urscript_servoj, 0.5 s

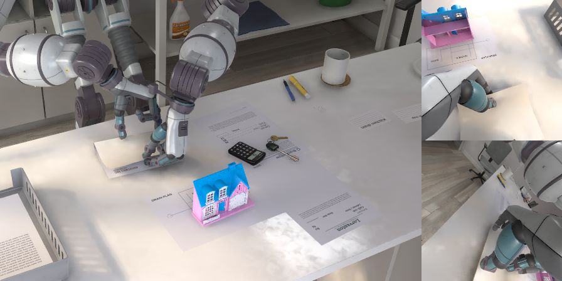R joints 64 42 -37 103 74 -71 -56, 714 -167 37, 26 -1 -97, 5 100 0, 56, tips 21 6 153, 22 110 155, 8 55 93. L joints 93 4 -65 56 65 -77 61, 824 -193 22, -53 -41 -74, -80 -4 59, 0, tips 21 -53 153, 25 -69 154, 9 -56 79. Torso joints 408. Camera 2104 -780 1106, -69 42 -59, 49 87 5
servoj([1.1084, 0.7342, -0.6401, 1.7911, 1.2948, -1.2328, -0.9851]) # right
rq_move(134) # right
set_thumb([0.021, 0.006, 0.153]) # right
set_index([0.022, 0.110, 0.155]) # right
set_middle([0.008, 0.055, 0.093]) # right
servoj([1.6152, 0.0627, -1.1380, 0.9731, 1.1423, -1.3382, 1.0616]) # left
rq_move(255) # left
set_thumb([0.021, -0.053, 0.153]) # left
set_index([0.025, -0.069, 0.154]) # left
set_middle([0.009, -0.056, 0.079]) # left
set_torso([0.408])

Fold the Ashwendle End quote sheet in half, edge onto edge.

servoj([1.0919, 0.7154, -0.6565, 1.7783, 1.2678, -1.2095, -0.9888]) # right
set_thumb([0.022, 0.006, 0.153]) # right
servoj([1.6143, 0.0611, -1.1383, 0.9686, 1.1421, -1.3376, 1.0603]) # left
rq_move(254) # left
set_thumb([0.023, -0.065, 0.149]) # left
set_index([0.026, -0.059, 0.151]) # left
set_middle([0.009, -0.056, 0.080]) # left
